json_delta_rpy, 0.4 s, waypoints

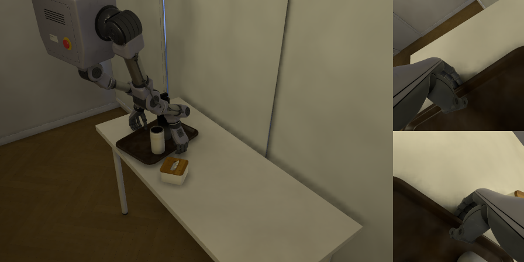R 388 -146 749, 1 37 -93, -2 -93 -37, 29, tips 15 23 124, 22 67 124, 5 68 124, -13 71 122, -33 72 109. L 394 135 749, 0 -37 -93, -1 -93 37, 30, tips 15 -23 124, 22 -67 124, 5 -68 124, -13 -71 122, -33 -71 109. Base. Camera -776 -1215 1923, 64 52 -56, 63 -77 0

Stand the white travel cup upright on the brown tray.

{"right": {"position": {"x": -2.1, "y": 2.9, "z": -3.4}, "rotation": {"roll": 0.4, "pitch": 0.1, "yaw": 0.1}, "grip": 0.31, "thumb": {"thumb_x": 0.0, "thumb_y": 2.4, "thumb_z": 0.5}, "index": {"index_x": 0.0, "index_y": 1.6, "index_z": 1.8}, "middle": {"middle_x": 0.0, "middle_y": -0.4, "middle_z": 1.7}, "ring": {"ring_x": 0.0, "ring_y": -3.5, "ring_z": 0.0}, "little": {"little_x": 0.5, "little_y": -3.5, "little_z": 0.0}}, "left": {"position": {"x": -2.8, "y": -1.9, "z": -3.1}, "rotation": {"roll": -0.5, "pitch": 0.4, "yaw": -0.5}, "grip": 0.33, "thumb": {"thumb_x": 0.0, "thumb_y": -1.9, "thumb_z": 0.9}, "index": {"index_x": -0.1, "index_y": -1.9, "index_z": 2.0}, "middle": {"middle_x": 0.0, "middle_y": 0.6, "middle_z": 2.1}, "ring": {"ring_x": 0.5, "ring_y": 4.8, "ring_z": 0.0}, "little": {"little_x": 0.5, "little_y": 3.5, "little_z": 0.0}}, "base": {"forward": 0.0, "left": -0.1, "turn_left": 0.0}}
